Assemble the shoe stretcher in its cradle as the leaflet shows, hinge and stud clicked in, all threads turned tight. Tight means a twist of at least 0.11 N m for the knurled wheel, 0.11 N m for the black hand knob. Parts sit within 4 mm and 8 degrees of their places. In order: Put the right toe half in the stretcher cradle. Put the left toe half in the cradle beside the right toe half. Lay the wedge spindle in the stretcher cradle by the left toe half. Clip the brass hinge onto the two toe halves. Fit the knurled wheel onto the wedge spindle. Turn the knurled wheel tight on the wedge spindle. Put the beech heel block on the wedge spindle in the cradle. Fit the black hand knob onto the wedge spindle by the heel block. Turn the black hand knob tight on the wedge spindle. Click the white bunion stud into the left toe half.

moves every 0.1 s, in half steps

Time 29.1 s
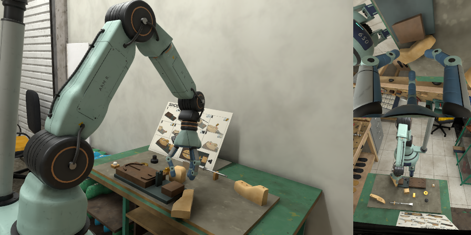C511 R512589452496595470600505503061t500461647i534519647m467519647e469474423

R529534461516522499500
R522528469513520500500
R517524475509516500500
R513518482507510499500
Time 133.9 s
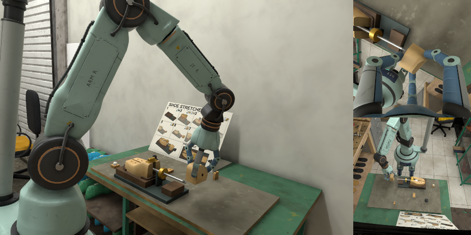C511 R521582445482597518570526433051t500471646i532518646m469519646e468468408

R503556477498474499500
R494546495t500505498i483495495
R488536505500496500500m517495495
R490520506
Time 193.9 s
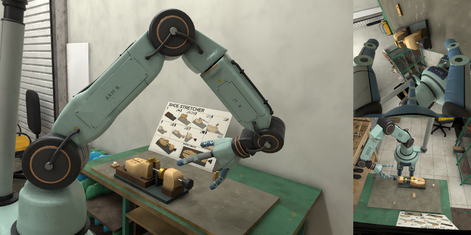C511 R522574441437557553481555419142t500418646i571541647m429541647e496483403

R484496514501496494500t500513500i490494499m511494500
R477494520500496491500t500512500
R470492525499494488500t500510500i491495500m510495500
R463490533499492484500t500506500i490494500m510495500
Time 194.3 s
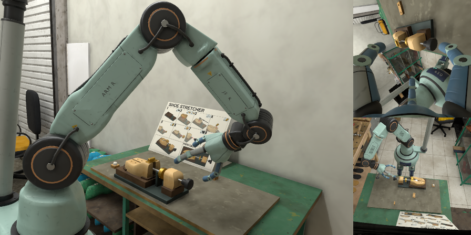C511 R517573445440561551488556418122t500431647i560534646m440534647e490479405

R456490538500490482500t500505500i489494500m510494500
R450490542501488480500t500505500i490494500m510494500
R448492546499488479500t500506500i490494500m510494500
R446496545499488479500t500507500i489494500m510494500
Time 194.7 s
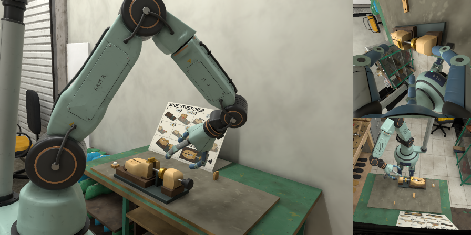C511 R506572456446571545505556417095t500439647i546526647m454527647e478472408

R445500546500488478500t500508500i490494499m510494499
R445504546499486479500t500509500i490494495m510494495
R446506545496486480500t500509500i490494490m510494491
R448506546496486480500t500509499i489494487m511493487
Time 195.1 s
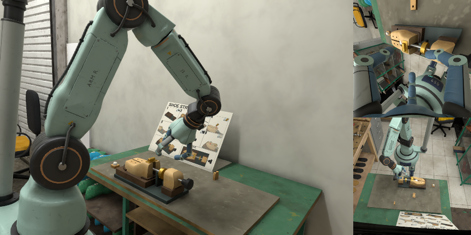C511 R494573466454580538523552418067t500450647i532518640m467519640e467468409

R448508546499486479500t500511495i490494490m510494490
R446512545498486481500t500512491i490495495m509495494
R445512546498486481500t500512489i491495499m509495498
R448512546498486481500t500513490i496498500m505498500
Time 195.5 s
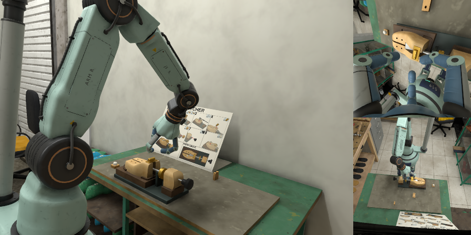C511 R483576476462587531539546420040t500465637i521512633m478512632e459466410

R447514543498486481500t500510494i496498500m504498500
R447518543500486482500t500507497m502499500
R447518543502484483500t500505500
R448520546500484482500t500504500
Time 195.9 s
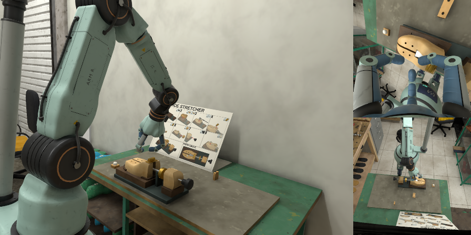C511 R471580485472592527554539426030t500475633i519511633m481511632e455466413

R448522546500484482500t500502500m501499500
R447524543500484482500t500499499i497498499m504498499
R448524541497486483500t500502500i500499500m501500500
R450524542494486486500t500503499i498498499m502499499
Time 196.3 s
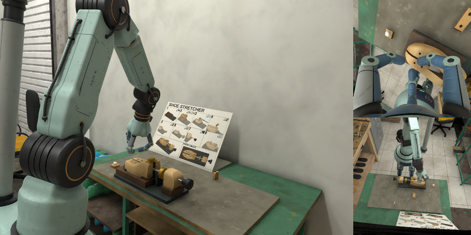C511 R460585495481596522567528432026t500477632i517510632m483510632e453467419

R449526544494484486500t500503500i501501500m498501500
R450530542494484486500
R451532540493486487500m498501501
R453534539490486488500
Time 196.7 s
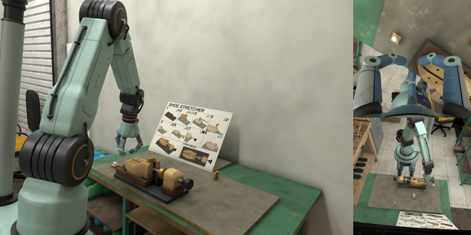C511 R450592504489598514577517439027t500479632i518511632m482511632e450472430

R456536538490486488500
R457536537489486490500
R461534534489488490500
R469528527491490491500
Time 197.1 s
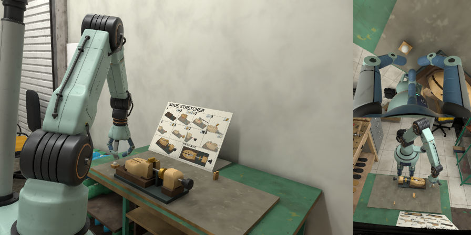C511 R441600512497600504584505446027t500479632i518511632m481511633e446479443

R474524521494490495500
R479518516496494496500
R486512511497496496500
R493506505
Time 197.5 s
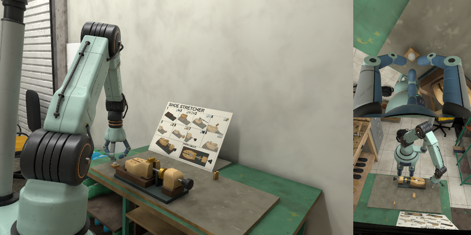C511 R438603515500600501587500450027t500479632i518511632m481511633e443483449

hold
R500500500500500500500
hold
R500502500
R499512502
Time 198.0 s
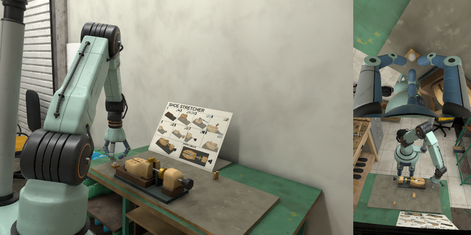C511 R437604515500600501587500450027t500479632i518511632m481511633e442484450

R501522503498500499500
R502524501
R500518500
R500516500
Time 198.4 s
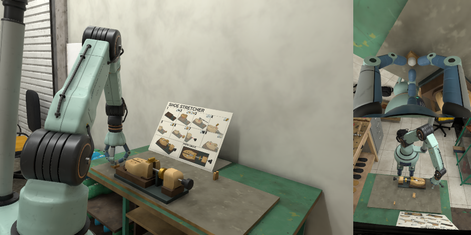C511 R438608515500600500587500450027t500479632i518511632m481511633e442486453

R500514500
R500508500
hold
hold
Rt500505500i496497500m504497500
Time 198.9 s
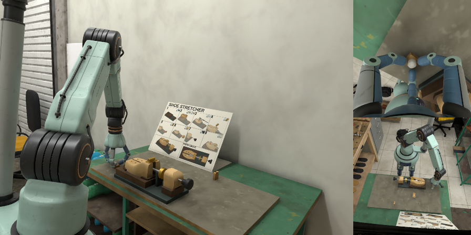C511 R438610515500600500587500450027t500479632i518511632m481511633e442487453

hold
Rt500505500m504497500
Rt500504500i496498500m505498500
Rt500499500i496498500m505498500
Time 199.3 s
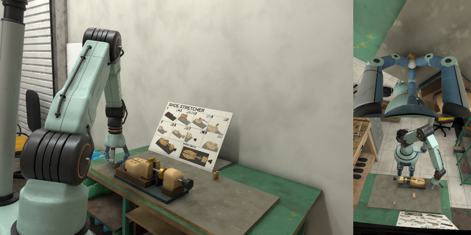C511 R437610515500600500587500450016t500484633i514508633m487508633e442487453

Ri501500500m505498500
Rt500500499i499499499m501499499
Rt500504498i496498497m503498497
hold
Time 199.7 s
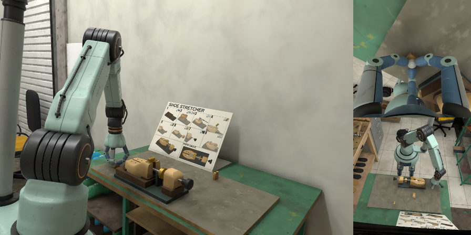C511 R438610515500600500587500450015t500484632i514508632m488507632e442487453

Rt500503499i496498498
hold
hold
R500492500
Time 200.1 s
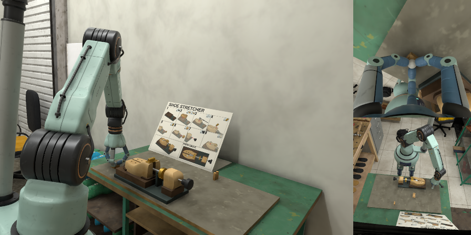C511 R438610515500600500587500450014t500484632i514508632m488507632e442487453

R500482500
R500472500
R504464497
R518458482
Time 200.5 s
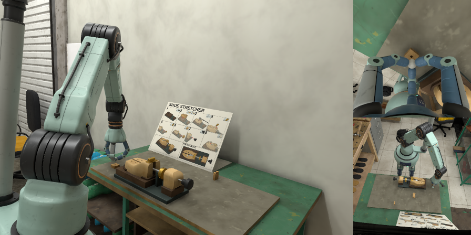C511 R438603514500600500587500450014t500484632i514508632m488507632e442484450

R533454465
R547452452
R553456444
R555462440
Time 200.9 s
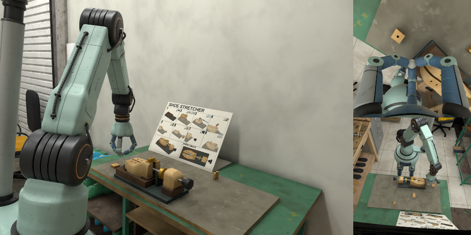C511 R448593503500600501587500450014t500484632i514508632m488507632e446476439

R557466439i496498498
R560470438t500503498m504499498
R557478439i495497497
R548490448
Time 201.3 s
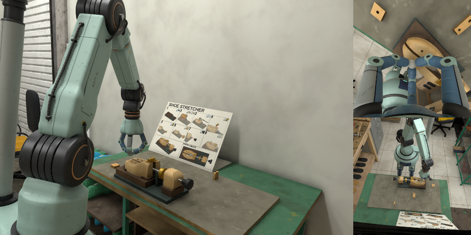C511 R461588490500600501587500450014t500484632i513508632m488507632e450469426

R538502459496500498500
R522516478
R508524493t500502499i496498498
R500516500
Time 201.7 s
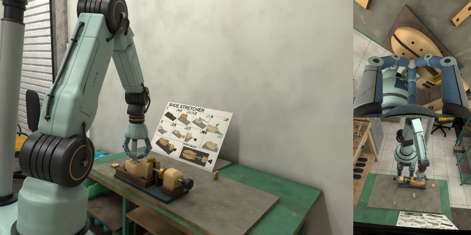C511 R465591485500600499587499450014t500484632i513508632m488507632e451469424

Rm503499499
R500500500i497498498m502499499
hold
hold
R499504497
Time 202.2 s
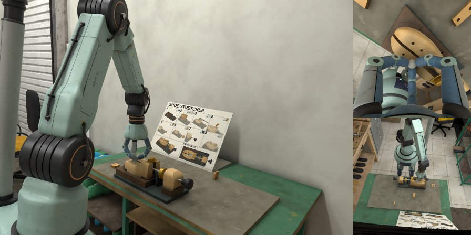C511 R465591485501600499587499450014t500484632i513508632m488507633e451469425

R499506497500502500500
R499506497
R500506500
R500506500
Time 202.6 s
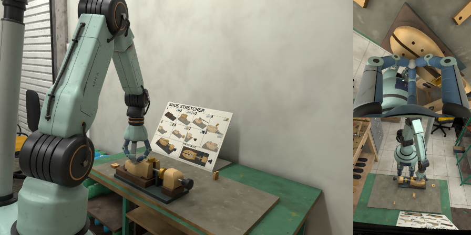C511 R465593485501600499586499449014t500484632i513508632m488507633e451469425

R500506500
hold
hold
hold
R500502500t500504497i493496495m506497496
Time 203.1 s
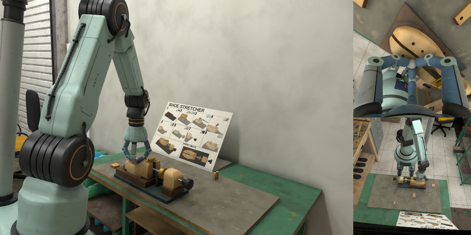C511 R465593485501600499586499449014t500484632i513508632m488507633e452470426

R500506500t500508495i488493491m511494492
R500510500t500511493i485491488m515492489
R500512500
R500514500t500511493i484491488m515492489
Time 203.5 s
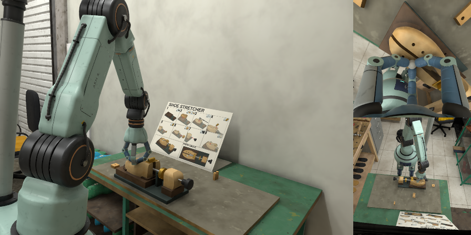C511 R465595485501600499586499449013t500485631i513508631m489507631e452470427

R500518500t500513492i482490486m517491487
R500512500t500514491i481489484m518489484
R500506500t500515491i480488484m519488484
R500500500
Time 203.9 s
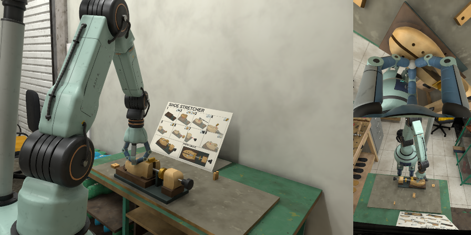C511 R465594485501600499586499449013t500485631i513508631m489507631e452470427

R500494500
hold
Rt500511492i484490487m516491486
Rt500510493i486491488m514491488
hold
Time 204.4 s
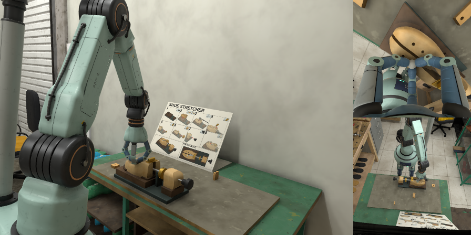C511 R465594485501600499586499449013t500485631i513508632m489507632e452470426

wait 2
R500502500t500508495i489493492m511493492
Rt500503499i496497498m504498498
R500502500t500499500i501500500m499500500
Rt500497500i503502500m497502500
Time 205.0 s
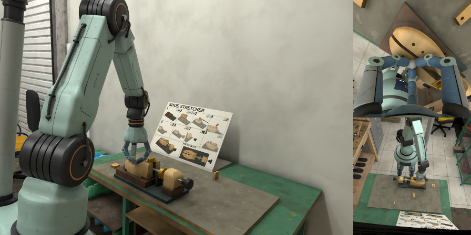C511 R465594485501600499586499449014t500485632i513508632m488507632e452470426

Rt500497500
hold
hold
hold
R500498500502500501500
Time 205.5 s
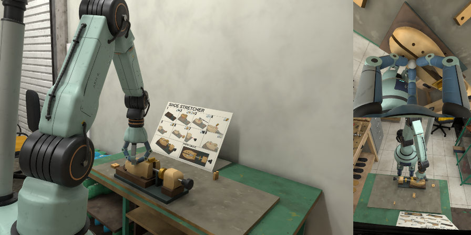C511 R464594485501600499586499449019t500482632i516510632m486508632e452470426

R502496501t500505501i496497501m503498501
R503498499502500501500
R500500500t500505500i496497500m504497500
Rt500501499i499499499m501499499
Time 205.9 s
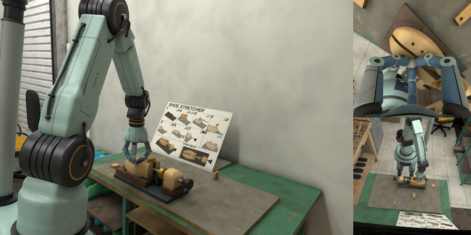C511 R465594485500600500586500449014t500485634i513508634m488508633e452469426

Rt500503497i496498496m504497496
Ri495497496
R500500500
hold
